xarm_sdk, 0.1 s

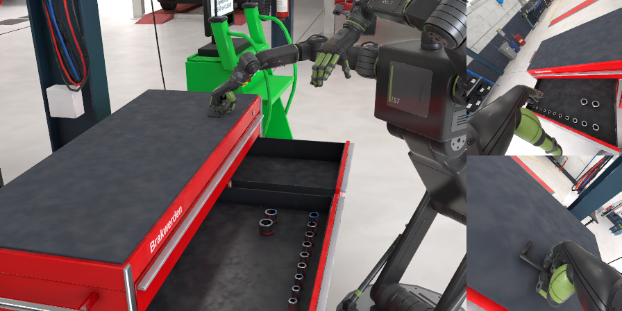R 393 -634 963, 0 0 -100, 74 -68 0, 0, tips 18 34 106, 19 56 107, 6 44 71, -10 40 63, -21 40 56. L 358 -46 1221, 0 0 -100, -100 0 0, 96, tips 15 12 123, 21 -106 124, 4 -106 125, -13 -107 122, -28 -104 102. Camera 1309 1098 1606, -45 -81 -38, -87 49 -3
right.set_servo_cartesian([392.8, -634.1, 963.2, 179.8, -0.2, 47.4])
right.set_gripper_position(1)
right.move_thumb(18.0, 34.4, 105.9)
right.move_index(19.3, 55.6, 106.8)
right.move_middle(6.3, 43.5, 71.2)
right.move_ring(-9.8, 40.1, 62.8)
right.move_little(-21.0, 39.5, 56.3)
left.set_servo_cartesian([358.1, -45.9, 1220.8, 179.9, 0.1, -90.0])
left.set_gripper_position(850)
left.move_thumb(15.0, 12.0, 123.1)
left.move_index(21.1, -105.6, 124.2)
left.move_middle(4.0, -106.2, 125.3)
left.move_ring(-12.6, -106.9, 121.5)
left.move_little(-28.2, -104.4, 102.2)

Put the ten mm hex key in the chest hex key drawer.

right.set_servo_cartesian([392.9, -634.3, 974.1, 180.0, -0.2, 47.3])
right.set_gripper_position(0)
right.move_thumb(18.7, 40.4, 103.3)
right.move_index(20.0, 48.5, 103.6)
right.move_middle(6.3, 43.5, 68.9)
right.move_ring(-9.8, 40.1, 60.5)
right.move_little(-20.5, 40.0, 54.3)
left.set_servo_cartesian([358.6, -46.5, 1220.6, 180.0, 0.0, -90.0])
